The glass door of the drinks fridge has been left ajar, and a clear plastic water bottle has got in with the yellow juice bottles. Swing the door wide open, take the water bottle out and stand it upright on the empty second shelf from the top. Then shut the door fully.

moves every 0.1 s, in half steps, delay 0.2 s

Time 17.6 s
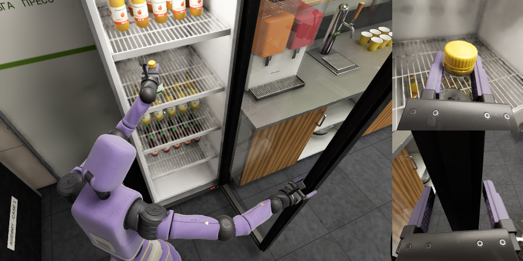C550 R613723369588508547547500412050e519711323 L449656484500493600600500500030e414693407

R492502499500500500490 L487522519
R492502499500500500490 L491520508
L496512501
hold
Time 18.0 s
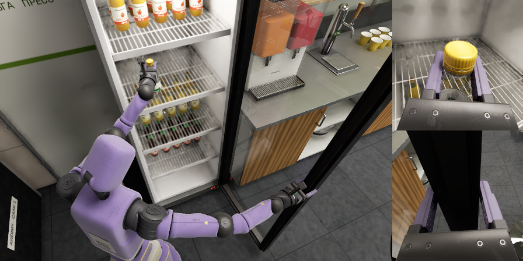C550 R613723369588508546547500412050e519712325 L447659489500493600600500500030e413692407

hold
hold
hold
hold
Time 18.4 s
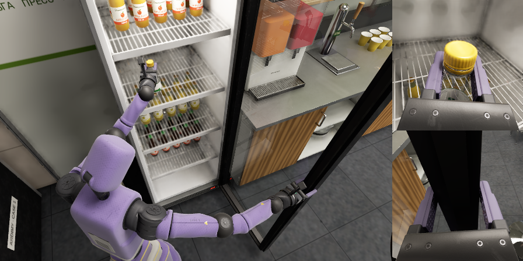C550 R612723369588508546547500412050e519712325 L447660489501493600600500499030e413692407

hold
L495500497
L495502497
hold
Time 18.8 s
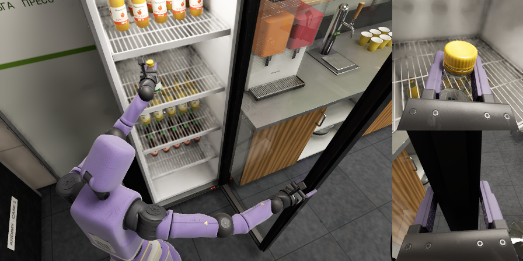C550 R612723369588508546547500412050e519712325 L447660489501493600600500499030e413693407

hold
L496500495499500498538
hold
L495502494
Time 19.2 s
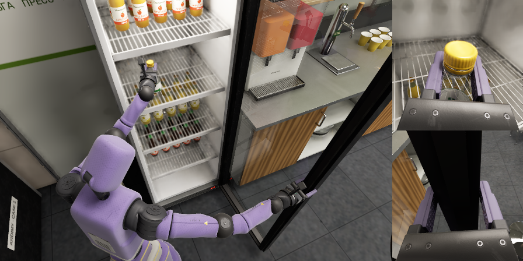C550 R612723369588508546547500411050e519712325 L447660489500494600600500500030e413693407

R494498502 L495502491
R484494500500500500500 L496500485
R474498493500504500500 L495500478
R459498485498506501500 L489502468502502499500
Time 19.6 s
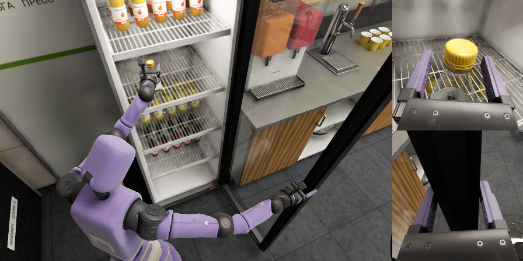C550 R612723369589508546546500411050e519710323 L448660488501494600600500499068e413695408

R442498477498508501500 L490512444503506497500
R430498475498510501500 L495526421502512496500
R417500472498514501500 L494542411502522493500
R410500473500516503500 L490552415504530492500
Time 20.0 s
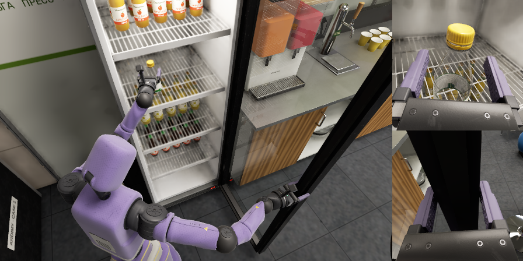C550 R600723364593508537537500407050e517702307 L447664477506493600600498494068e410707409

R408500477500516503500 L487554428502534493500
R412500482498516501500e493496482 L489548439501536494500
R415500485500516500500e495506488 L487540446501538494500
R419500489498514501500e499504498 L482532450499540496500
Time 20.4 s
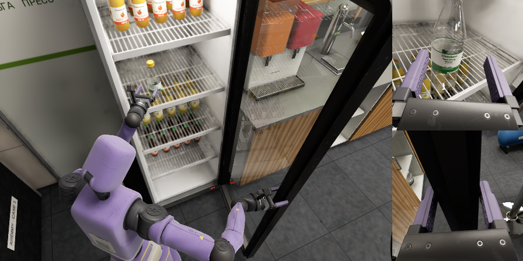C550 R578723357597509522522500402050e514697298 L445675460529490595595494470068e401726407

R428500492498512501500 L475522451497538500500e428526497
R444500495498510501500 L468512449497538503500e420508504
R462500498500506503500 L460502445495538507500
R476500499500502503518 L452490441493538511500e416478505
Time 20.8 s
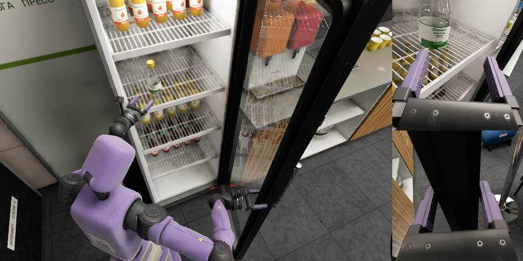C550 R561723355599509510510500400050e514698298 L440680449555490583583493444068e385733406

R486498499 L444482435491534515500
R489500499 L433478431491530520500
R481500495 L422480427489528525500
R470502489500498500500 L416484427488524526500e432448494
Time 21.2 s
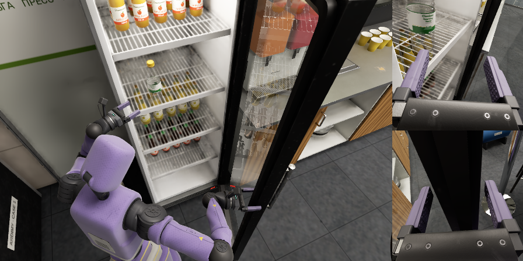C550 R558723355599510508508500400068e514698298 L428677435574502567567498426068e367726407

R461512478501492502500 L419492430486516527500e446452491
R465528467500484503460 L429498439488512526500
R482546456498476504460 L446502454490508519500
R502560449498470507460 L463504471492506512500
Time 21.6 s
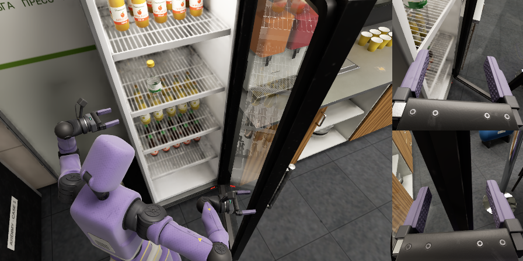C550 R550727350598511515515500401068e512695294 L411676420580523555556503417068e354716404

R520568452499464508460 L481502487495502507500
R534572459498462510460
R540574470495464509468
R543574480495464509500
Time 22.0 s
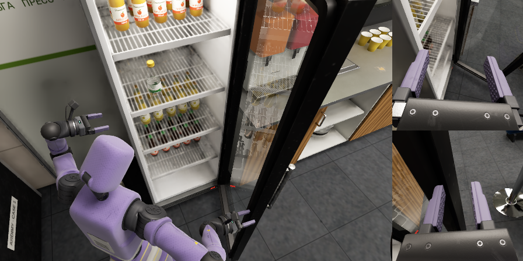C550 R554741341590516539540500408022e507689288 L407677417579530553555503416068e351714403

R546574490495464509500
R547572503494464508500
R547572519495464507500
R546570534495464507500
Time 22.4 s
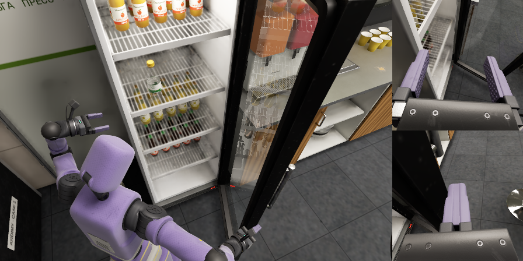C550 R565758339575524562564500423000e511696294 L407677417579530553555503416068e351714403

R544564550494468505500
R536554559495474504500
R523538556498482501500
R512522542500490500500
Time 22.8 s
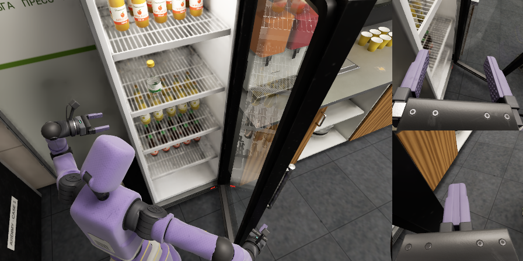C550 R575773348556530577581500441000e517712308 L407677417579530553555503416068e351714403

R503506523500496500500
R498498510
hold
hold
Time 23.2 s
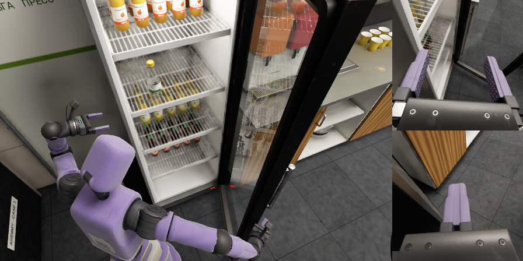C550 R577776354552531579584500445000e516718313 L407677417579530553555503416068e351714403

hold
hold
R500496503
R503496503 L498498501
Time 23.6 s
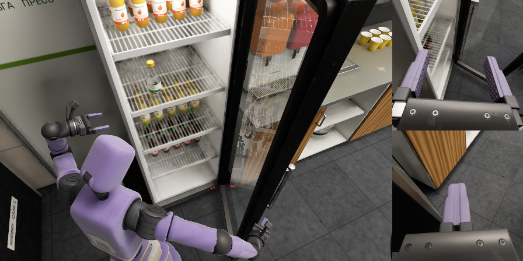C550 R577776354552531579583500445000e516718313 L407677417579530553555503416068e351714403

hold
hold
R497498500 L496500498
hold
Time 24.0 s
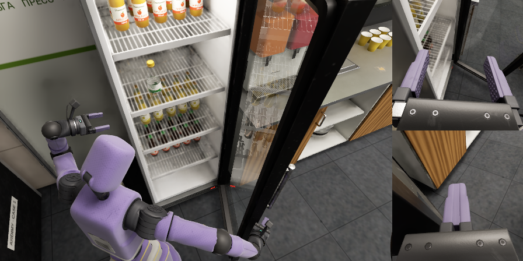C550 R577776355552531579583500445000e516718314 L407677417579530553555503416068e351713403

R494498499
R486498499500498500500
R477496498
R471496496502496499500
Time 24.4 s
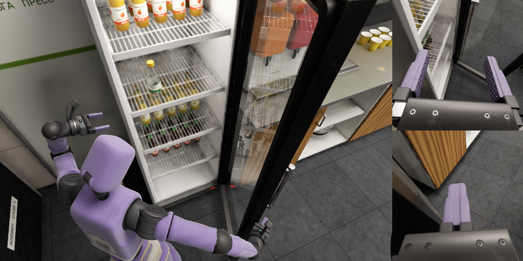C550 R576776355552531580584500445000e516717313 L407677417579530553555503416068e351714403

R465496495502492499500
R461498496502488499500
R451498497502486499500
R441496497502482499500
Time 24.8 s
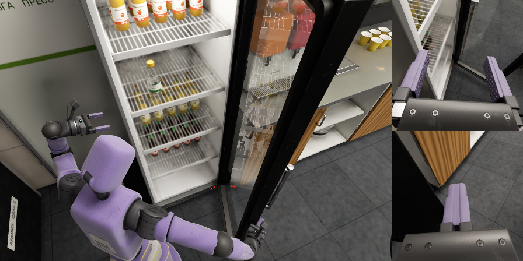C550 R570776354548530582586500450000e517714310 L407677417579530553555503416068e351714403

R426496499502478499500
R409498500503472500500
R394498504503468500500
R385496509504468499500
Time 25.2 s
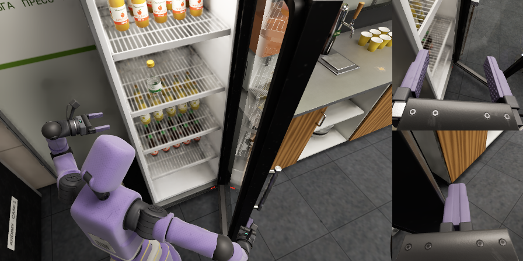C550 R554776354534529589593500464000e516710306 L407677417579530553555503416068e351714403

R381496513506468498500
R382498514506468501500
R383498519506470501500
R384498523507472499500
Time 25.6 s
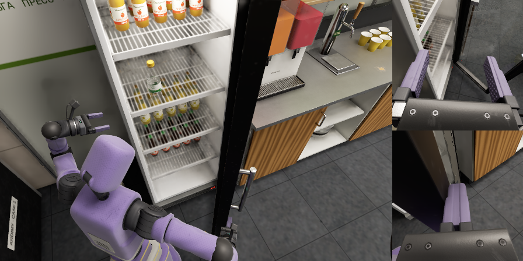C550 R529775356513526596599500487000e516708303 L407677417579530553555503416068e351714403

R384498526507472499500
R385496530506472501500
R387498536504474502500e503522523
R388498540504474502500e504528533
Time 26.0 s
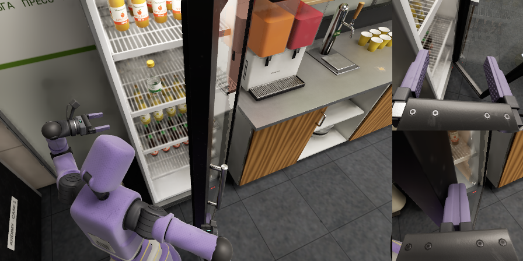C550 R505775362494521598600500506000e516711305 L407677417579530553555503416068e351714403

R392498545503476500500
R393500547503478500500
R396500550503478500500
R400498552504482502500
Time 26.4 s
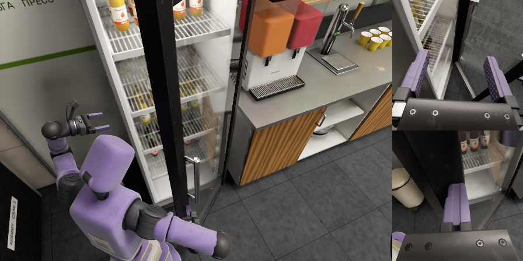C550 R481775372477519596597500523000e516718312 L407677417579530553555503416068e351714403

R404498556504486502500
R406498562503488500500e479552566
R409498565501490502500e473550571
R412498570e463550572
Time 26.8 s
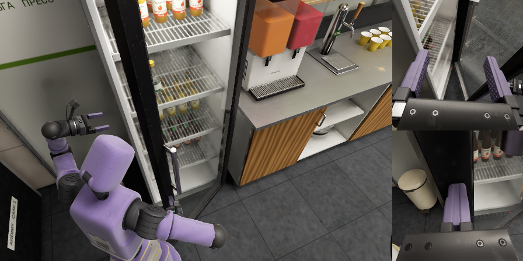C550 R460775385467516593594499534000e513729324 L407677417579530553555503416068e351714403

R416500572e455548571
R422500575500500500500e448542572
R427500578500502500500e442534571
R434500578500504500500e438526567
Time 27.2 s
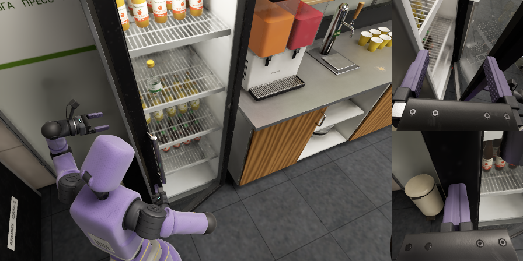C550 R442775401465515592593500536000e503740340 L407677417579530553555503416068e351713403

R442498574500506500500e439520561
R452498568497508500500
R461500563497508500500
R466500556497508500500
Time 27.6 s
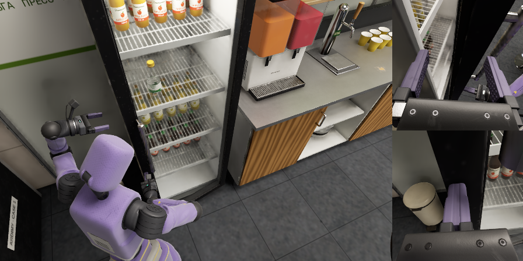C550 R429775418469515594595500532000e490744353 L406677418579530553555503416068e351713403

R473500549497508500500
R478500542497506500500
R482500535497506500500
R489500527
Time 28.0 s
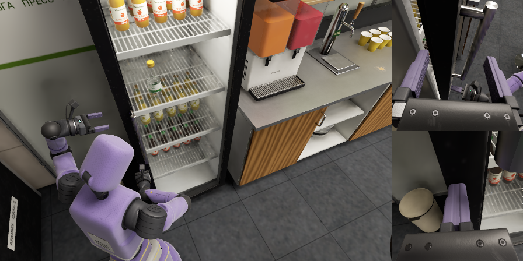C550 R422775429473516595596500527000e480745359 L407677418579530553555503416068e351713403

R492500519497504500500
R498498510
hold
hold
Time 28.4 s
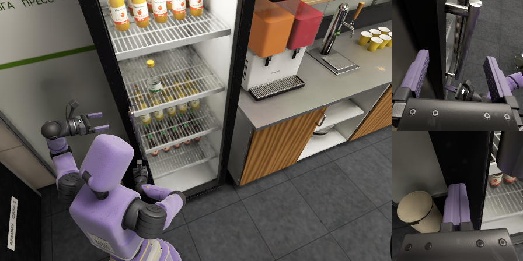C550 R419775434476518595597500525000e475745362 L407677418579530553555503416068e351713403

hold
hold
hold
R505500496
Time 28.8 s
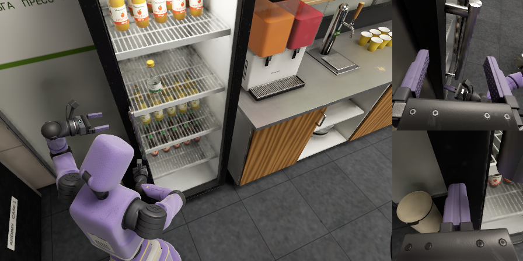C550 R419775434476518595597500524000e475745362 L407677417579530553555503416068e351713403

R506500495
R503500495
hold
hold
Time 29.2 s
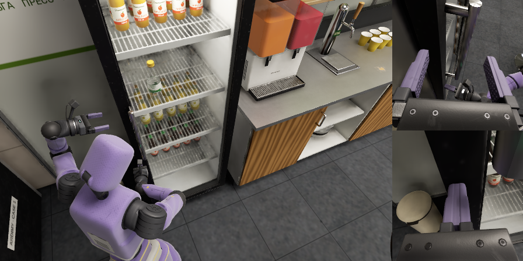C550 R420775434476518595597500524000e476745362 L407677418579530553555503416068e351713403

R503498479503500500500
R506498456503502500540
R516496438500500500540
R530498429497498500540
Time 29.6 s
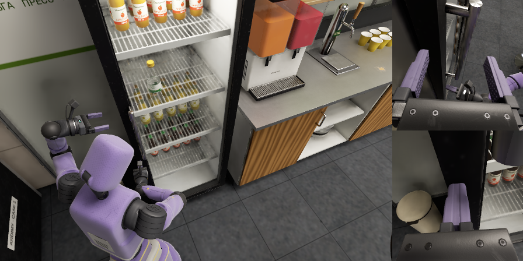C550 R421775430477517596597500524000e478746359 L407677418579530553555503416068e351713403

R550502441489492496540e565482475
R566504461479488494540e580460483
R573504479476486493540e576448489
R569504490478484492500
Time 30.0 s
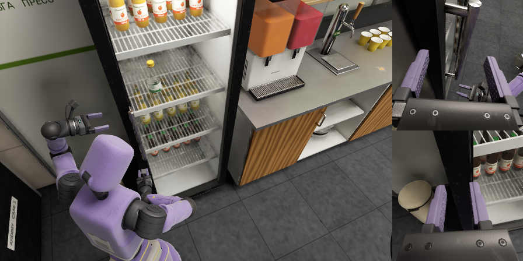C550 R431776418472526592596500529042e492743353 L407677417579530553555503416068e351713403

R554502497482488494500
R537500498486492496500
R519498498
hold
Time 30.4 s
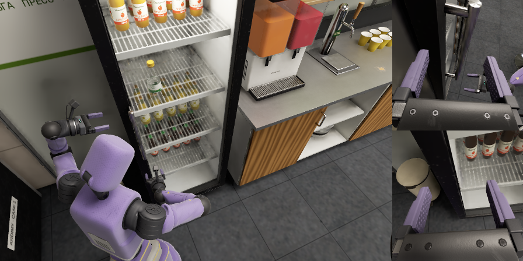C550 R442776417466540585593500537068e503733352 L407677418579530553555503416068e351714403

hold
R502500499
hold
hold
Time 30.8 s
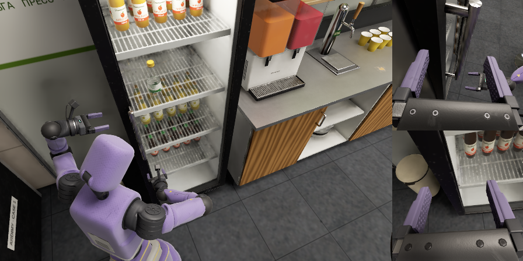C550 R443777417466541585593500538068e503732351 L407677417579530553555503416068e351714403

hold
hold
hold
hold
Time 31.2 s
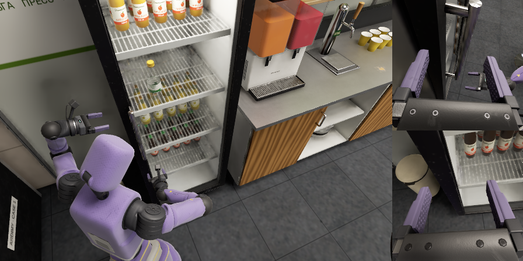C550 R443777417466541585593500538068e503732351 L407677418579530553555503416068e351714403

hold
hold
hold
hold
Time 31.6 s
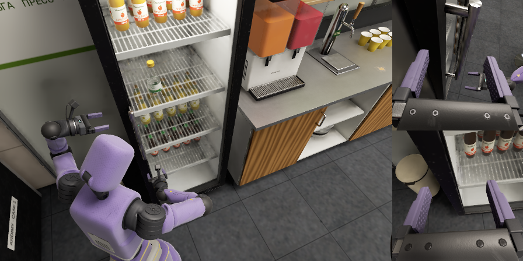C550 R443777417466541585593500538068e503732351 L407677418579530553555503416068e351714403

hold
hold
hold
hold
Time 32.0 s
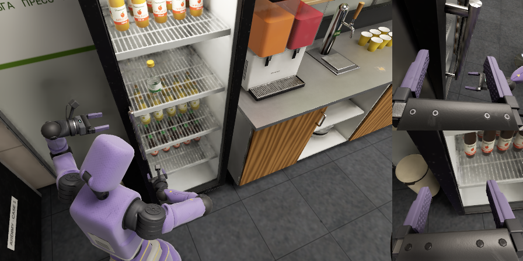C550 R443777417466541585593500538068e503732351 L407677418579530553555503416068e351714403

done
